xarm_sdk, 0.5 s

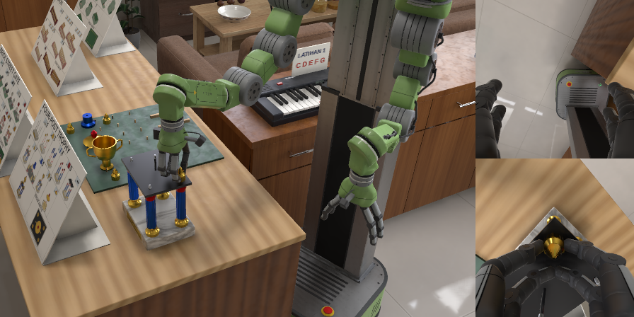R 594 -194 973, 0 1 -100, 92 38 0, 20, tips 18 -18 146, 18 17 146, -18 6 142, -18 -6 142. L 383 252 908, 0 0 -100, 0 -100 0, 126, tips 18 74 147, 18 -74 147, -18 -74 147, -18 74 147. Base. Camera 1532 731 1956, -65 -49 -58, -63 78 4
right.set_servo_cartesian([593.8, -194.0, 972.5, 179.8, -0.8, 112.4])
right.set_gripper_position(134)
right.move_thumb(18.2, -18.5, 146.1)
right.move_index(18.4, 17.5, 146.3)
right.move_middle(-18.4, 5.5, 142.0)
right.move_ring(-18.4, -6.4, 141.7)
left.set_servo_cartesian([383.4, 252.1, 907.7, 180.0, 0.2, 0.0])
left.set_gripper_position(850)
left.move_thumb(18.4, 74.0, 146.6)
left.move_index(18.4, -74.1, 146.5)
left.move_middle(-18.4, -74.1, 146.5)
left.move_ring(-18.4, 74.1, 146.5)
base.move(0.0, 0.0, 0.0)

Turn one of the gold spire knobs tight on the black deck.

right.set_servo_cartesian([575.3, -190.8, 972.5, 180.2, -0.8, 45.4])
right.set_gripper_position(35)
right.move_thumb(18.3, -4.5, 140.5)
right.move_index(18.4, -3.6, 137.4)
right.move_middle(-18.4, -1.8, 138.5)
right.move_ring(-18.4, 0.7, 138.2)
left.set_servo_cartesian([383.6, 252.3, 907.8, 180.0, 0.1, 0.0])
